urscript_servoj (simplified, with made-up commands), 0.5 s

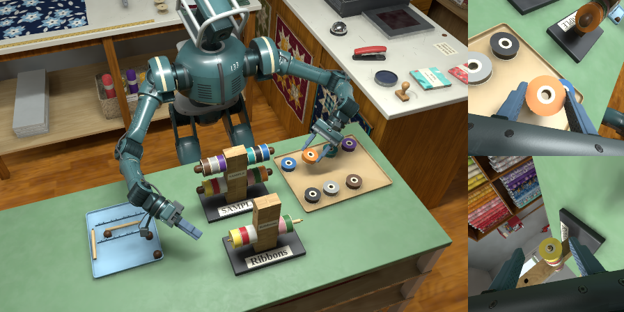R joints 62 35 -29 60 -91 59 66, 713 -260 127, 67 63 -39, -50 -1 -87, 69. L joints 51 61 -36 100 -73 75 -24, 490 231 89, 22 -70 -68, -84 -49 23, 56. Torso joints 241. Base. Camera 1418 -374 1219, -65 22 -73, 32 95 -1
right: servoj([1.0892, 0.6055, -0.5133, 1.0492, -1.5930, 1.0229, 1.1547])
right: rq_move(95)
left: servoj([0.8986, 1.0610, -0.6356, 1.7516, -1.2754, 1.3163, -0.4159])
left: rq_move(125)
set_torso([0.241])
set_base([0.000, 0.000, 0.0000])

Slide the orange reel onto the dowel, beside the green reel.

right: servoj([1.1006, 0.6185, -0.4973, 1.0001, -1.5630, 1.0502, 1.0997])
left: servoj([0.9548, 0.9309, -0.6744, 1.6408, -1.3270, 1.1021, 0.2279])
left: rq_move(141)
